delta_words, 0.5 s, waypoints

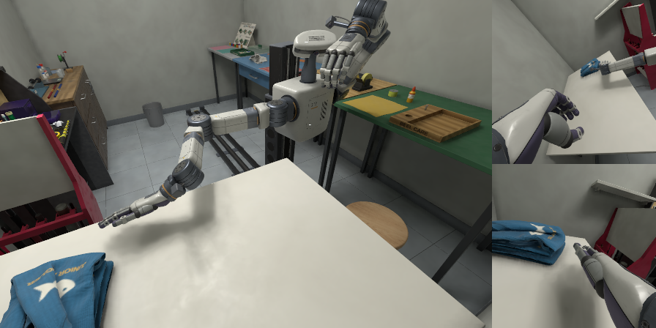R -331 544 428, -23 83 -50, -95 -31 -7, 29, tips 56 104 74, 27 143 97, 4 154 102, -18 144 98, -40 123 85. L 234 219 696, -17 97 -19, 68 25 69, 22, tips 15 -28 124, 21 -66 125, 4 -65 125, -13 -67 121, -28 -68 109. Base. Camera 1362, -3 58 81, 100 5 0

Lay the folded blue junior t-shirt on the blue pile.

R left 4 down 7 away 21 tipaway 9 ccw 16 tipleft 6 close 1t499500500i500500499m500500500r500500500l500500500 L right 0 open 1t500501500i500499500m500500500r500500500l500501500 B500500500
